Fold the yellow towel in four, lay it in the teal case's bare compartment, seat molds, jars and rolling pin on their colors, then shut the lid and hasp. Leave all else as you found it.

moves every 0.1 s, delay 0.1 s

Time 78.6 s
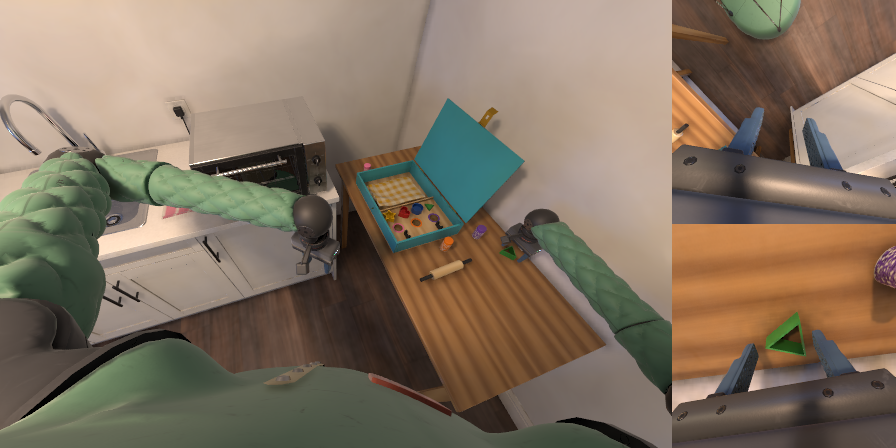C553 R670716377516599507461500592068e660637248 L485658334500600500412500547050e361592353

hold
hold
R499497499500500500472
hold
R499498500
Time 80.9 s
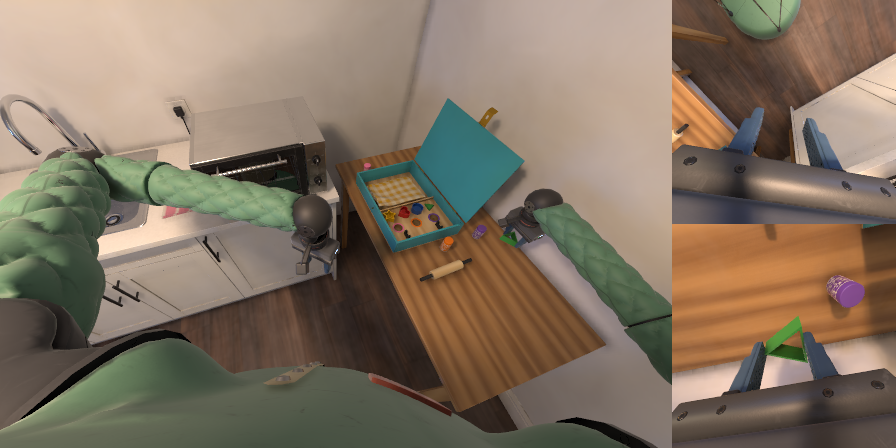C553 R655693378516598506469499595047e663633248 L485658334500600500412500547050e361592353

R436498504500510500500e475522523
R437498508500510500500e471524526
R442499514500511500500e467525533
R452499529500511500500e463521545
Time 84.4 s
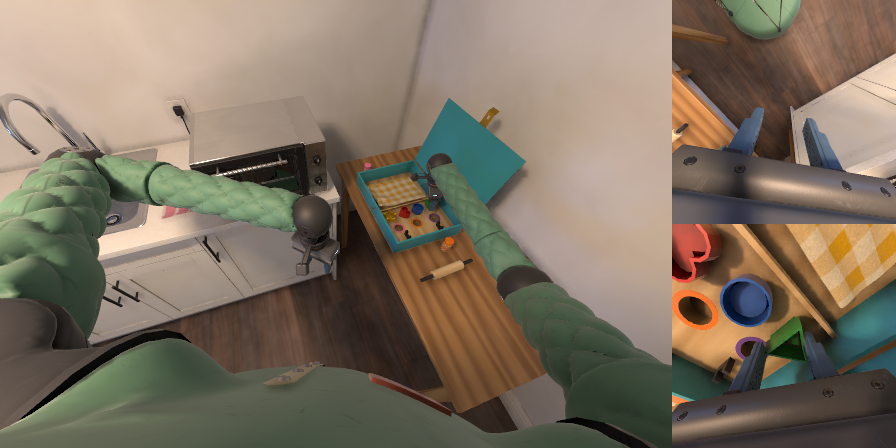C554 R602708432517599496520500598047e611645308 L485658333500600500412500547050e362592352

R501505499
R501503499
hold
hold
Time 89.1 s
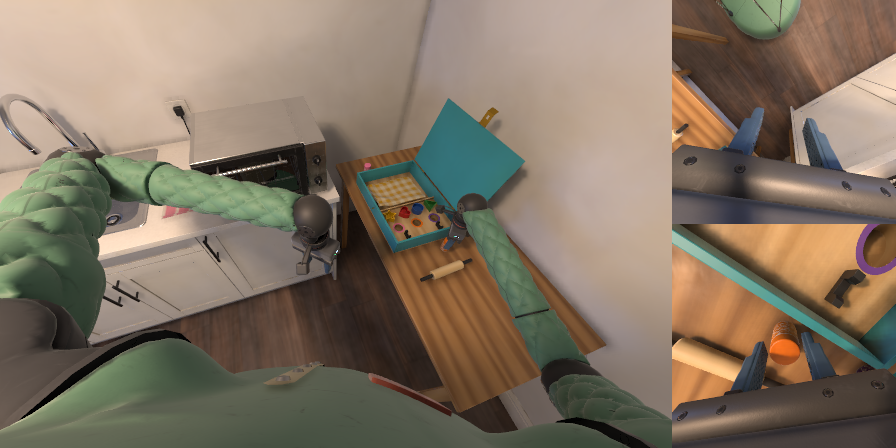C553 R608710385500600500545500589034e627663260 L485658334500600500412500547050e361592353

R500498499
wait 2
R500489499500500500490e503496507
R500477499
R500459500
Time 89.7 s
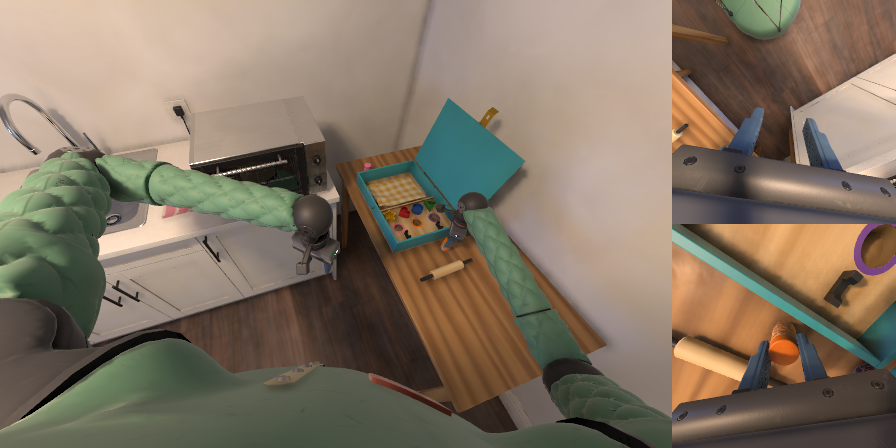C553 R608708385500600500545500589033e628663260 L485658333500600500412500547050e361592353

R497448502
R486450515
R473464529e485492544
R461480542
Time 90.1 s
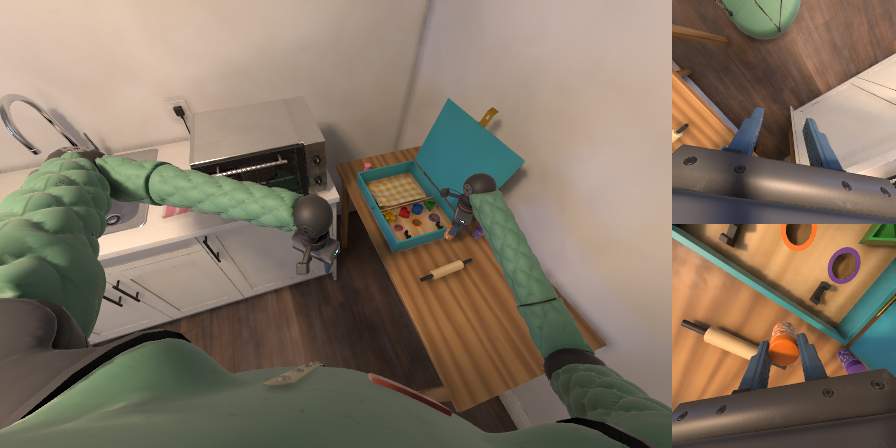C553 R604690390499600500545500589033e629660266 L485658334500600500412500547050e361592353

R458494546
R460505543
R467511536
R477522522
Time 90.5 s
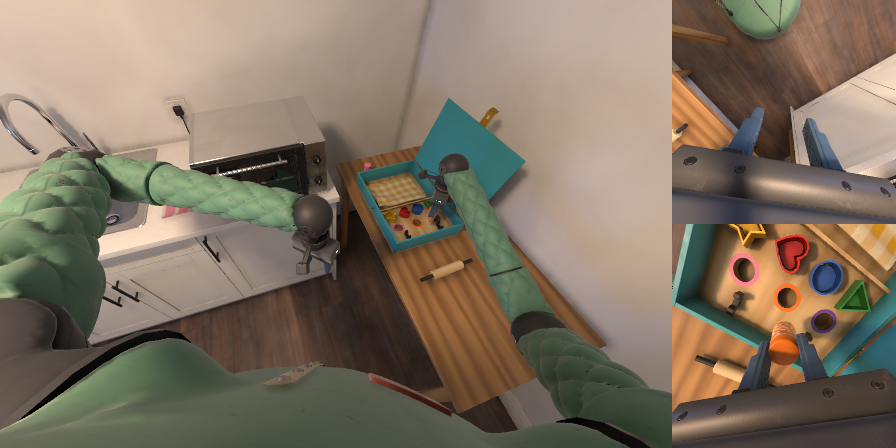C554 R588689407500600499545501589033e617658284 L485658333500600500412500547050e362592352

R490528509e487500510
R498527501
R501519499501500500500
R501510499
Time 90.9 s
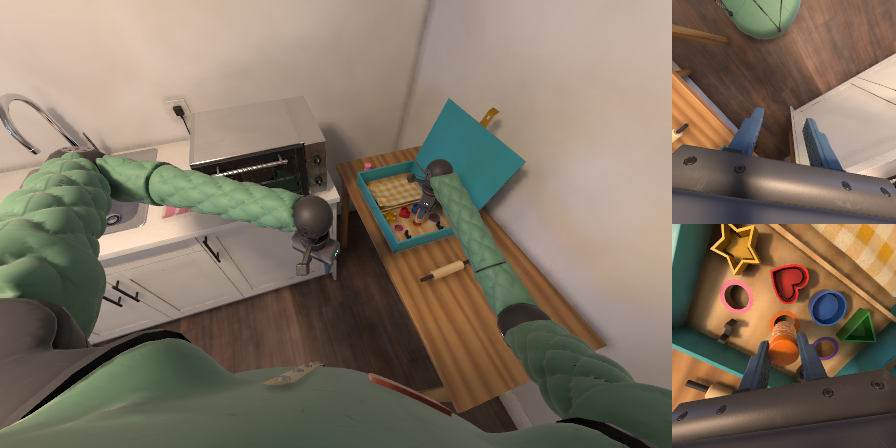C554 R584699412500600499545501589033e611659289 L485658333500600500412500547050e362592352

hold
R500499499
hold
hold
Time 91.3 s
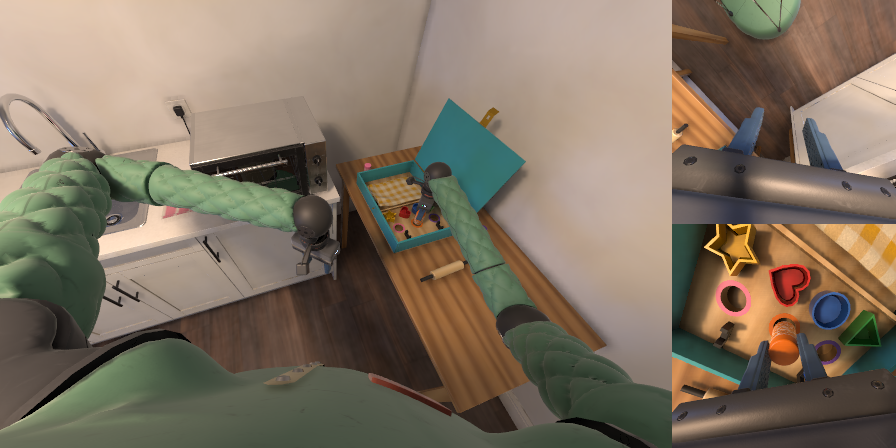C554 R584701412500600500545500589033e611660289 L485658333500600500412500547050e362592352

hold
R502498499
hold
R502499499
R501499498
hold
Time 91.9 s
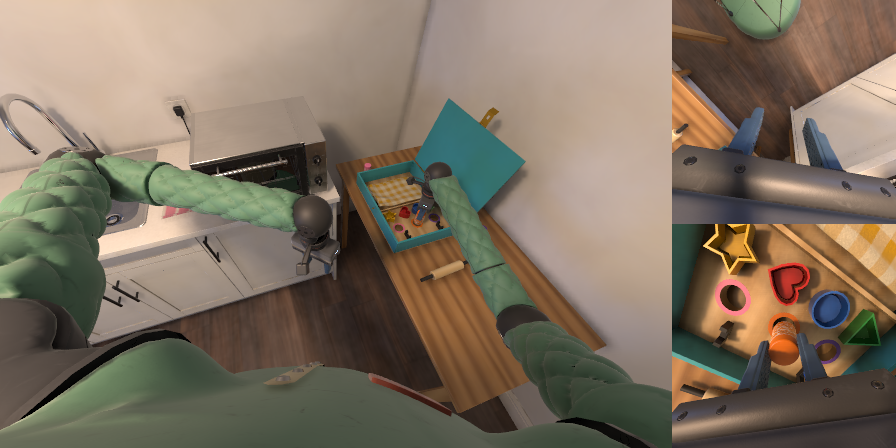C554 R584701412500600500545500589033e611660289 L485658333500600500412500547050e362592352

hold
R500500499
R500502499
R500504499
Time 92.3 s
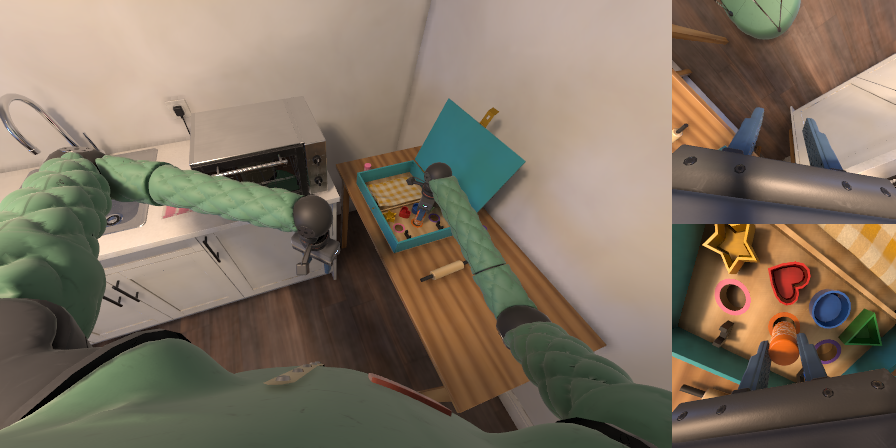C554 R584702412500600500545500589033e611660289 L485658333500600500412500547050e362592352

R500504499
R500504499
R500504499
R500504499
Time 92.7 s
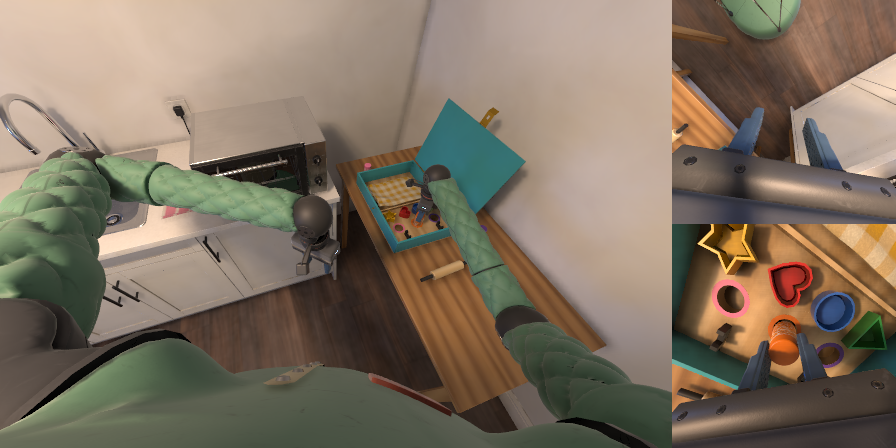C554 R584704412500600500545500589033e610660288 L485658333500600500412500547050e362592352

R501505499
R501504499
R501504499
R501504499
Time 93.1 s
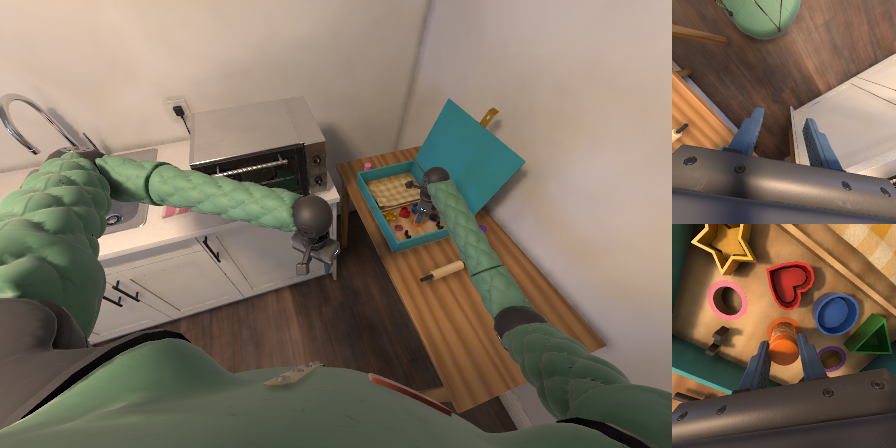C554 R584706412500600500545500589033e610660288 L485658333500600500412500547050e362592352

R501504499
R501504499
hold
hold
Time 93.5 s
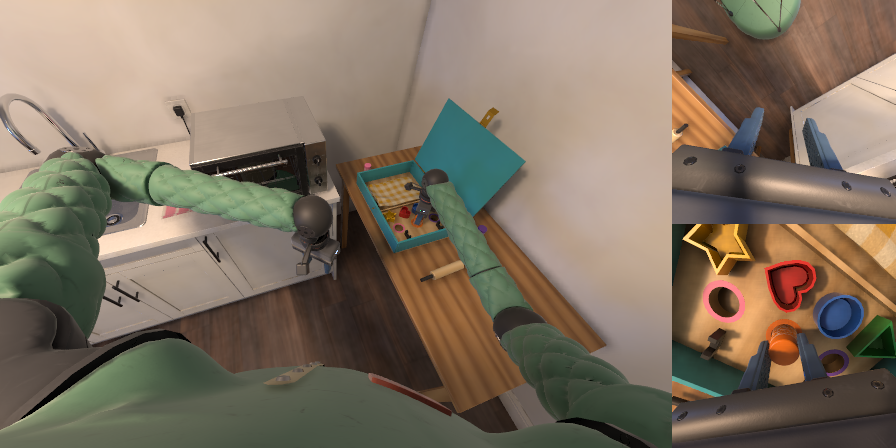C554 R584709412500600500545500589033e609661288 L485658333500600500412500547050e362592352

hold
R500499499500500500510
R500499499500500500508
R500498499
hold
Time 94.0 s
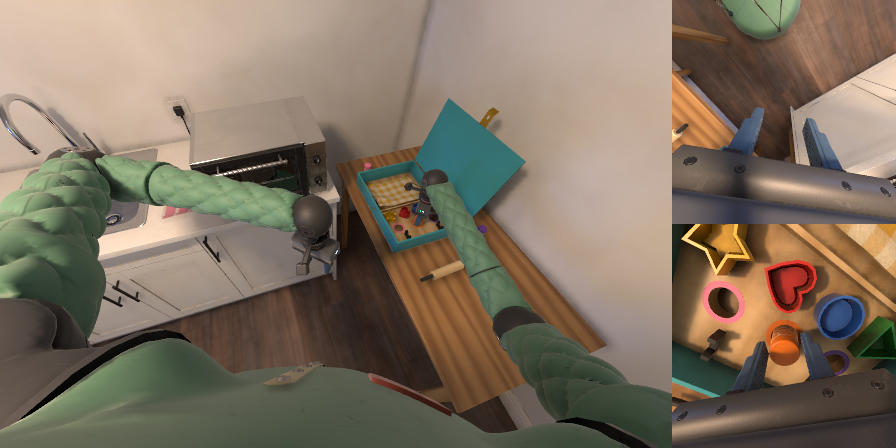C554 R584709412500600500545500589043e609661288 L485658333500600500412500547050e362592352

hold
R501498498
R501496498
R501489499
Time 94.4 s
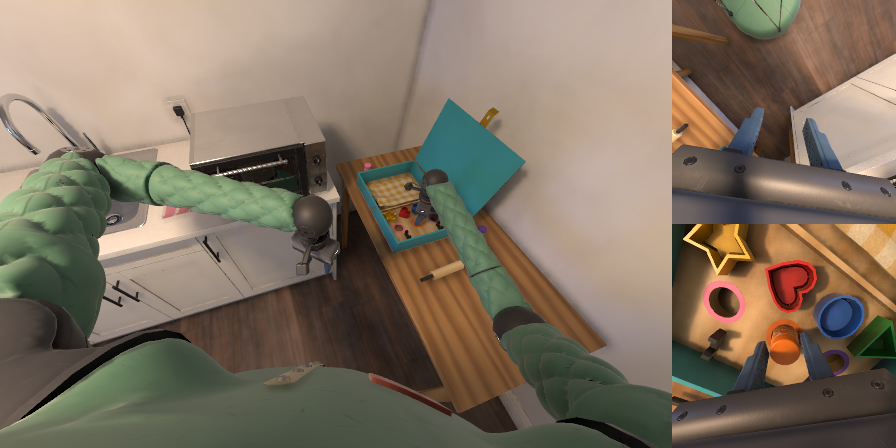C554 R584709412500600500545500589041e609661288 L485658333500600500412500547050e362592352

R501481499
R501470499e504492510
R500465499e505491511
R500469499
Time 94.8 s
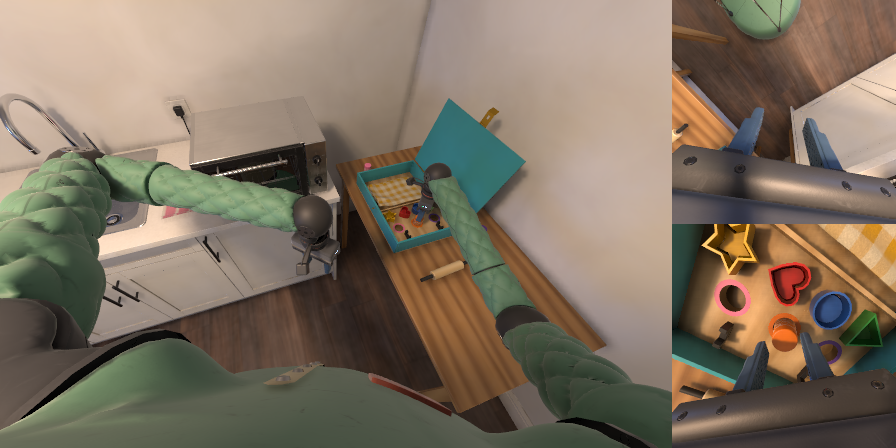C554 R584700412500600500545500589041e610660289 L485658333500600500412500547050e362592352

R500480498
hold
R500496499
R500499499
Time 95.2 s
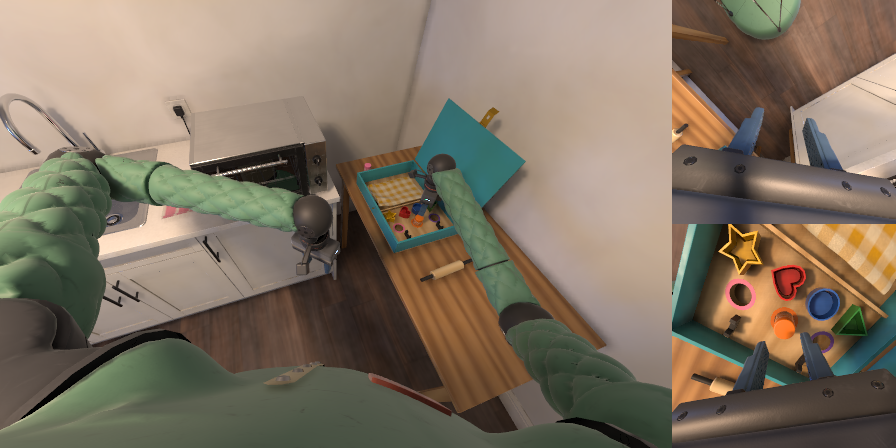C553 R584693412500600500545500589041e612658290 L485658333500600500412500547050e362592352

hold
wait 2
B501501500
B505503498
B510506495
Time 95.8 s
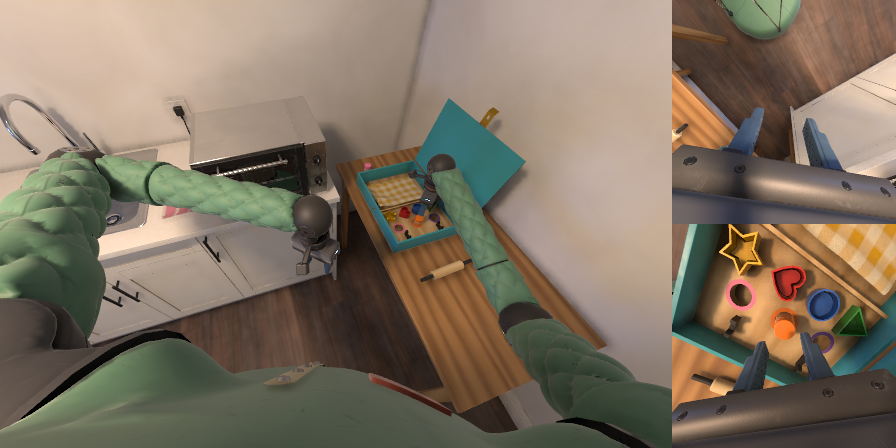C553 R584693412500600500545500589041e612658290 L485658333500600500412500547050e362592352

B516510492
B520513490
B524515487
B527517486
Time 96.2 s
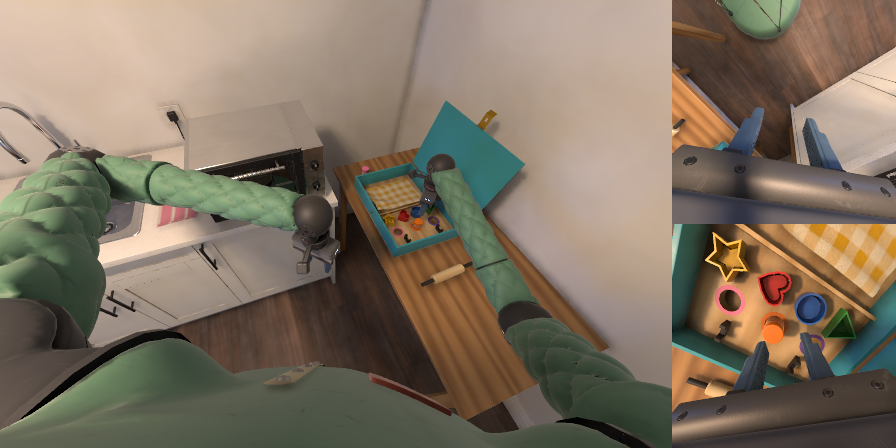C553 R584693413500600500545500589041e612658291 L485658334500600500412500547050e361592351

B530519485
B533520483
B533520483
B533520483
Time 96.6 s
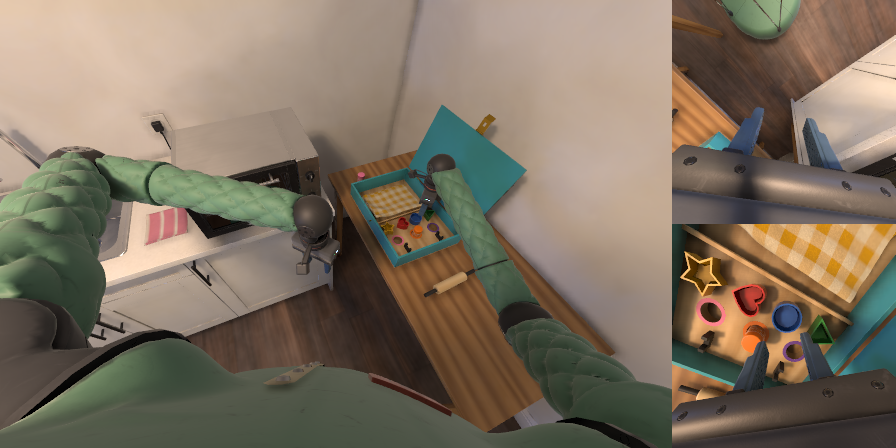C553 R584693413500600500545500589041e612658289 L485658333500600500412500547050e362592350

B531519484
B529518485
B526517487
B523514489
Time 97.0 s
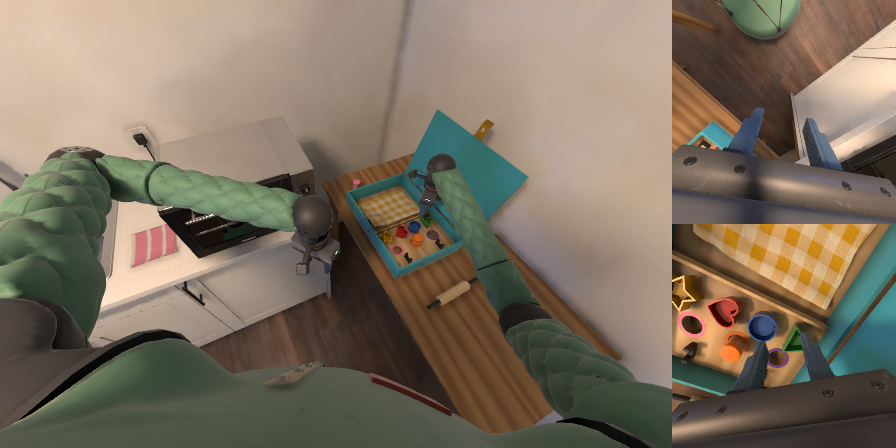C554 R584693412500600500545500589041e612658289 L485658333500600500412500547050e362592349

B518511491
B513508493
B508505496
hold
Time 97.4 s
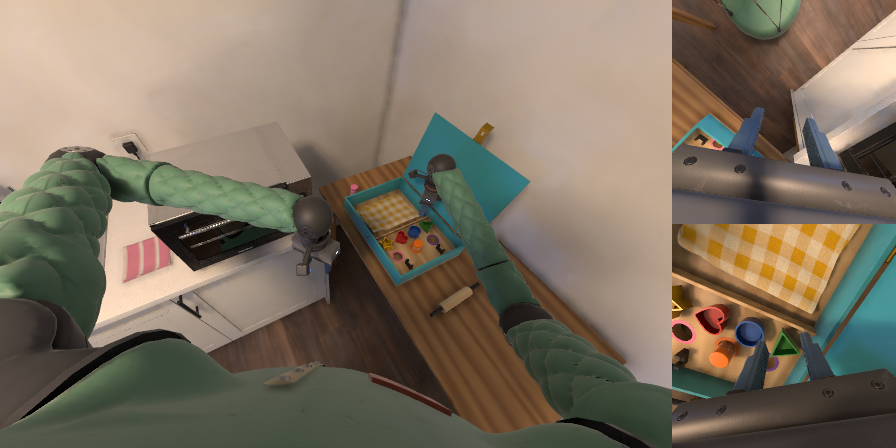C554 R584693411500600500545500589041e613658288 L485658332500600500412500547050e362592351

hold
hold
hold
hold
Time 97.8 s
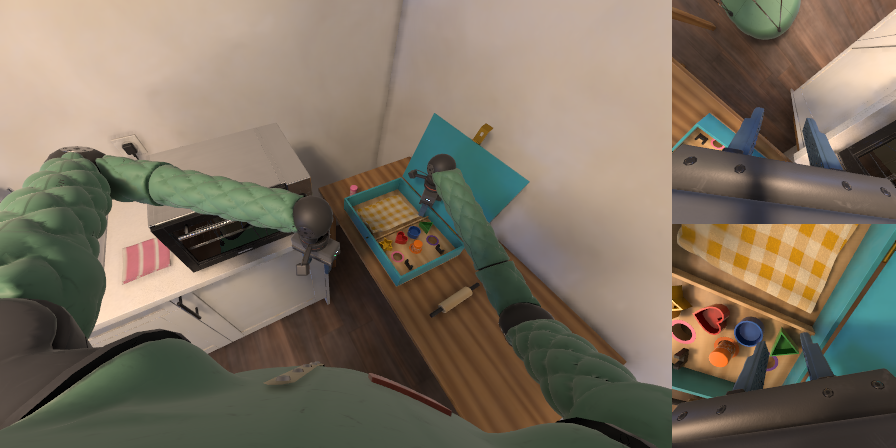C553 R584693412500600500545500589041e612658290 L485658333500600500412500547050e362592353

R489500508500499500503
R476500516500498500508
R462500525500498500500
R455500530500497500505
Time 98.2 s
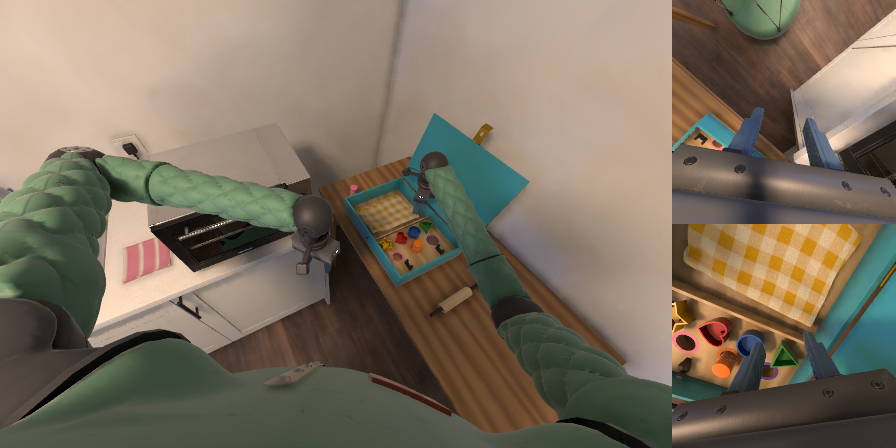C553 R577693417500600499544501590049e608658294 L485658333500600500412500547050e361592352

R449500534501497500500e461485542
R448500534501497500500e460482542
R449500533501497500500e458480541
R450500534501496500500e455477541
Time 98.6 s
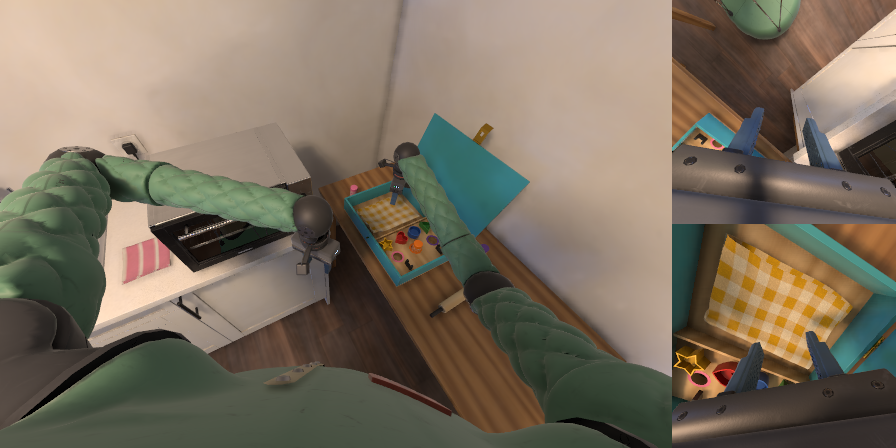C554 R556694431500600499540501592054e594653308 L485658333500600500412500547050e362592352

R450500534501496500500e453472542
R449500535501497500503e450468542
R450500533501497500500
R452499532500497500500
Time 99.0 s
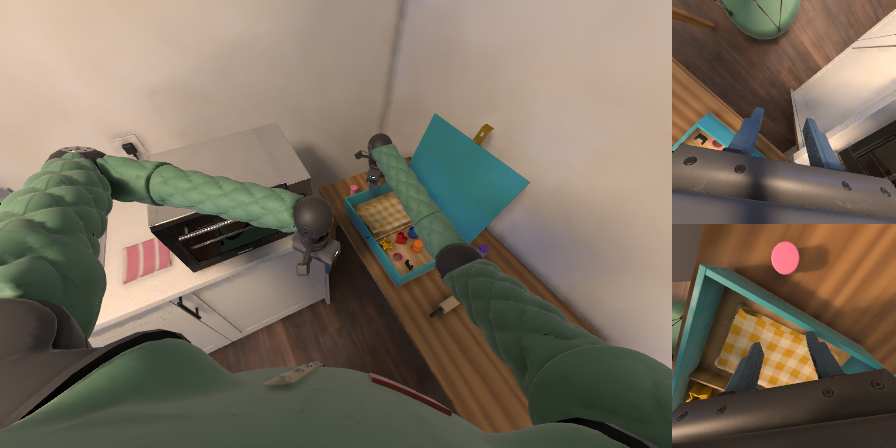C554 R535695446500600499535500594057e576644323 L485658333500600500412500547050e363592352

R460499526501497500500 L501498498
R472498518
R485499508501499501500
R494497503
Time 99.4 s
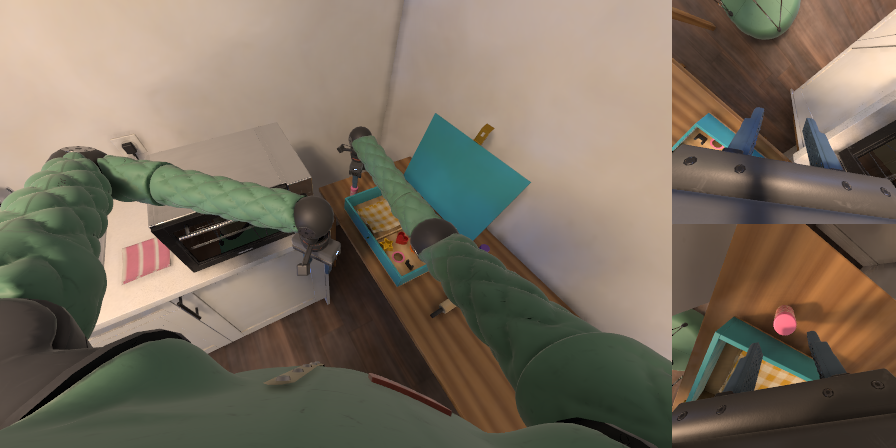C554 R521696456501600500532500595057e560632334 L486658332500600500412500547050e364592352

hold
hold
hold
hold
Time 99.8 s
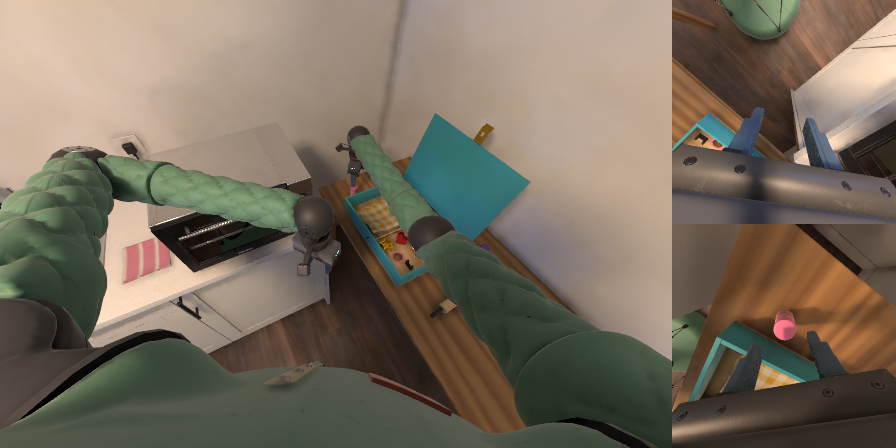C554 R519696457500600500532500595057e558630335 L486658332500600500412500547050e363592352

R500507499
R501517499
R501525499
R501527498
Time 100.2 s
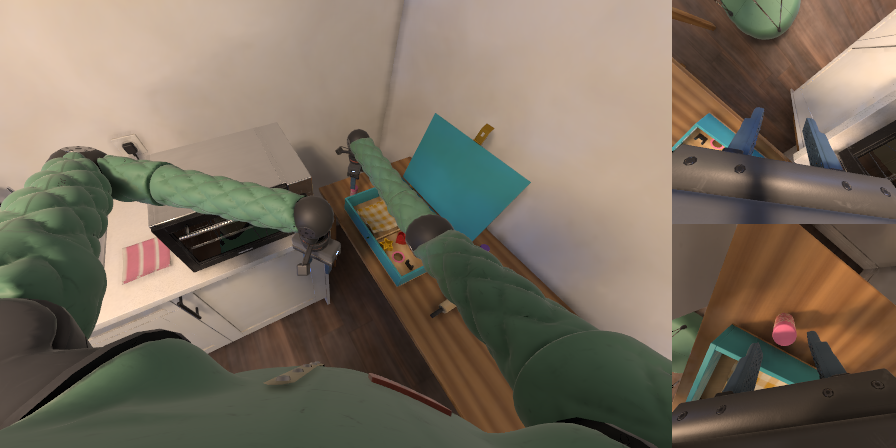C554 R519701457500600500532500595057e556630336 L486658332500600500412500547050e363592352

R501522497
R502517497
R501507497
hold
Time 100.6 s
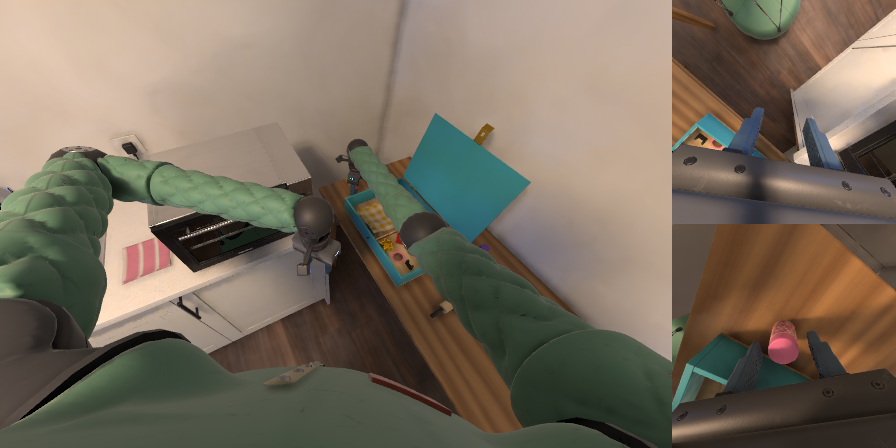C554 R519711457500600500532500595057e553628336 L486658332500600500412500547050e363592352

hold
R501497498500500500469
hold
hold
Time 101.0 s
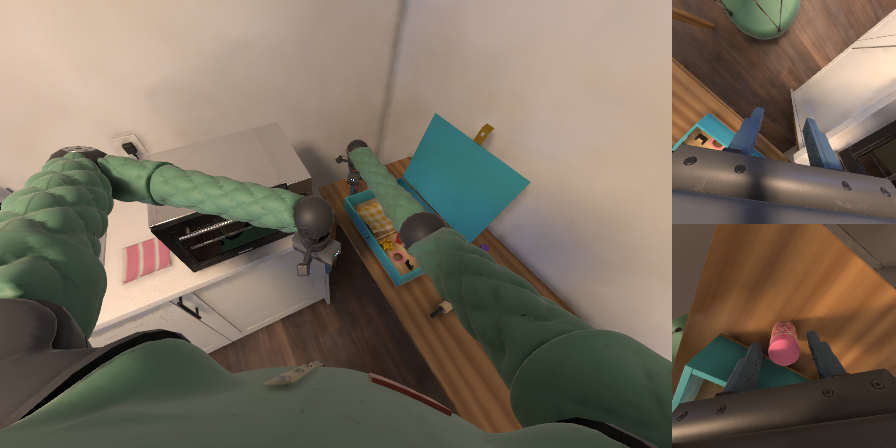C554 R519711458500600500532500595057e552628337 L486658332500600500412500547050e363592352

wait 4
R501497497500500500490
hold
hold
hold
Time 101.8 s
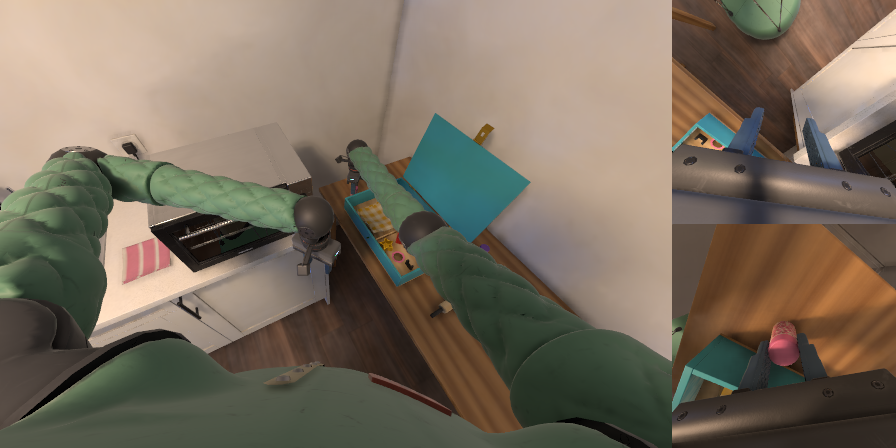C554 R519711457500600499532500595033e552628337 L486658332500600500412500547050e363592352

hold
R501489497
R501479498
R501464499e504488507
R502452497
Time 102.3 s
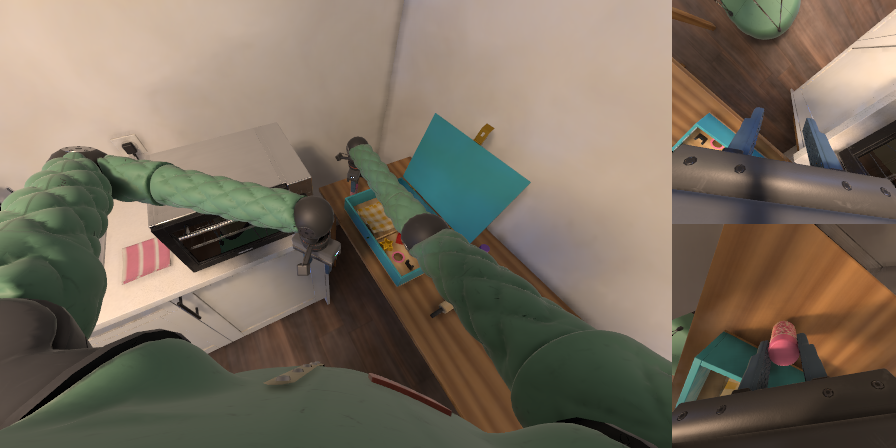C554 R519706457500600500532500595033e554629336 L486658332500600500412500547050e363592352

R508451485
R514457470
R522474455
R525489447e534533467
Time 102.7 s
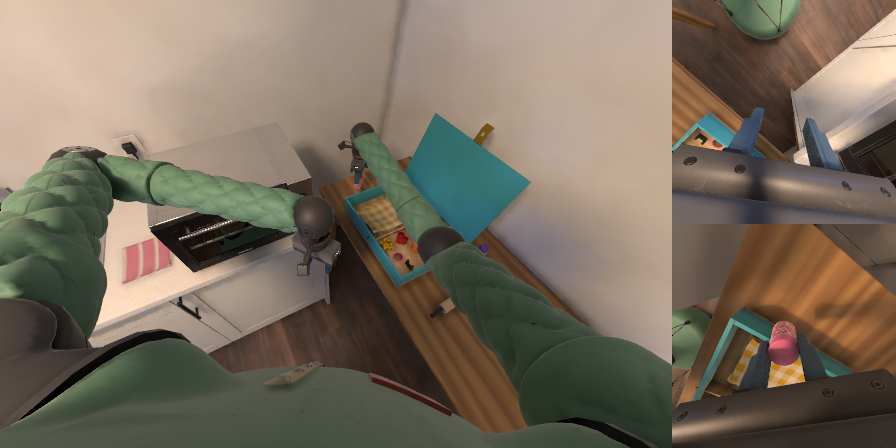C554 R523687449500600501532499595033e565636331 L486658332500600500412500547050e363592352

R527499442e535534463
R526501442e533531462
R526501442e530528461
R526500443e529524460
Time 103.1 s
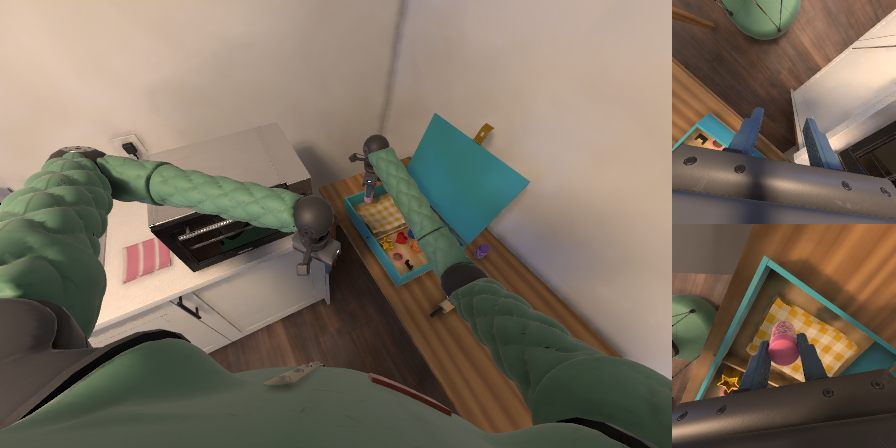C554 R533686427500600501532499595033e580652314 L485658333500600500412500547050e363592352

R526500443e529522460
R526501442e529520459
R526501443e528517458
R527500442e528515456
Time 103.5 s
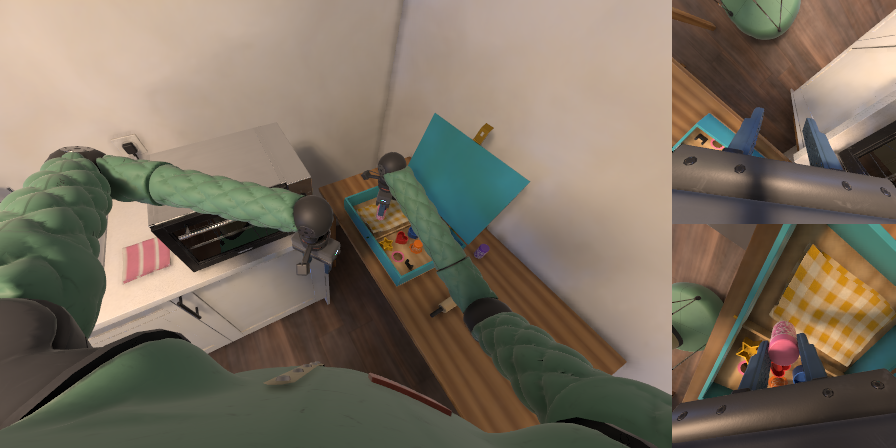C554 R543687404500600500532500595033e594663295 L485658333500600500412500547050e362592352

R527500442e527513456
R526501443e527511455
R523508450e523508458
R519516459e518506463
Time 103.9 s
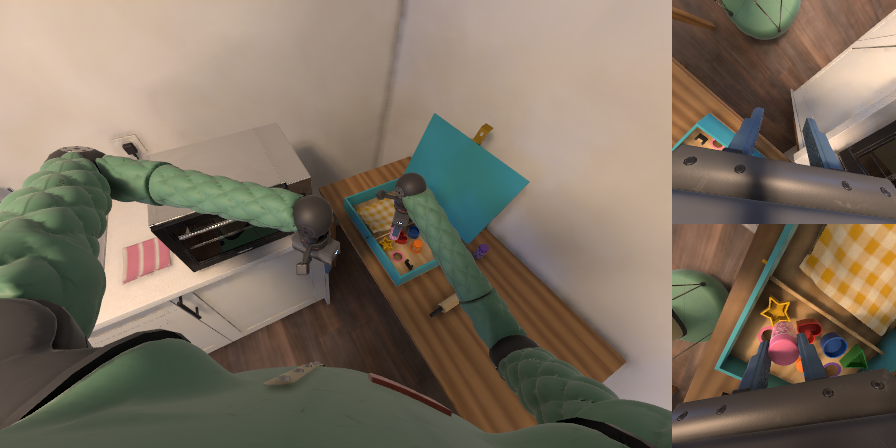C553 R553687381500600500532500595033e606669275 L485658333500600500412500547050e362592353

R512525474e510505474
R507530486e504504484
R502525495
R501517498
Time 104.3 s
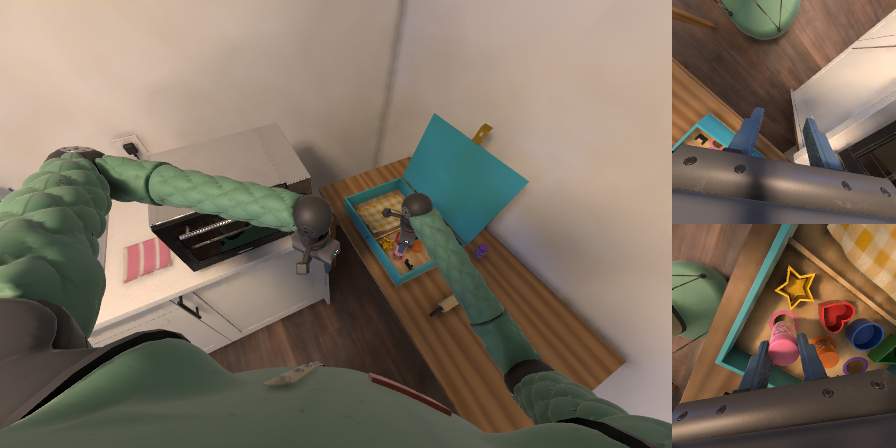C553 R557698372500600499532501595033e611672263 L485658334500600500412500547050e362592353

R500507499
hold
hold
hold
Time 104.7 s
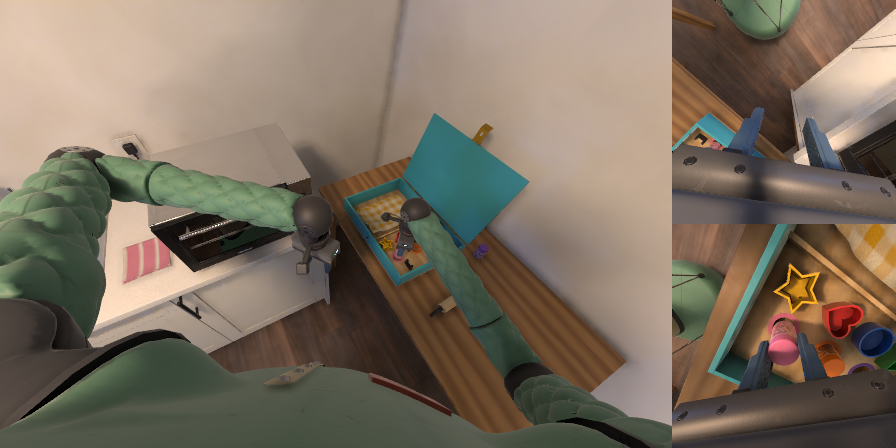C553 R557701372500600499532500595033e611672260 L485658333500600500412500547050e362592353

R501499499
R501501499
R501503499
R501505498
R501505498
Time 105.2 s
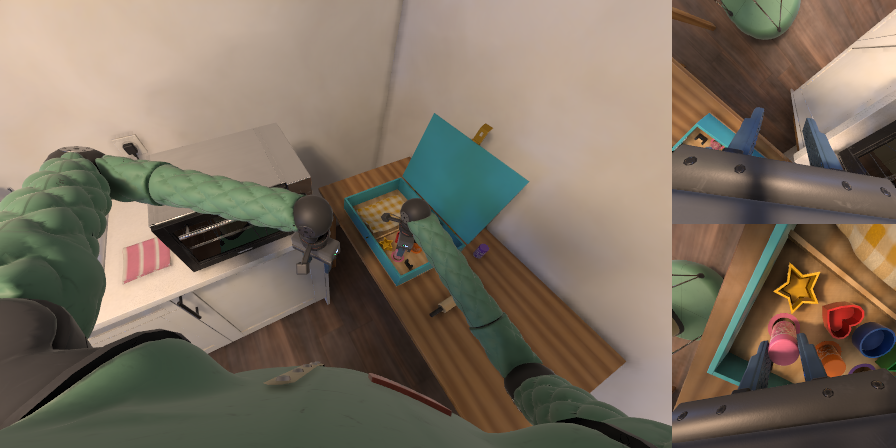C553 R557702372500600499532500595033e611672260 L485658334500600500412500547050e362592353

R501505498
R501504499
R501505499
R501505499
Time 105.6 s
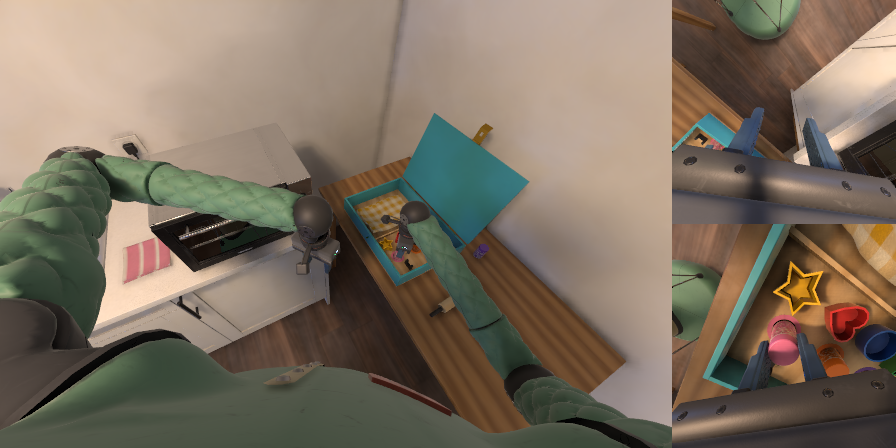C553 R557705372500600500532500595033e610673259 L485658334500600500412500547050e362592353

R501504499
R500504499
R500504499
R501504498
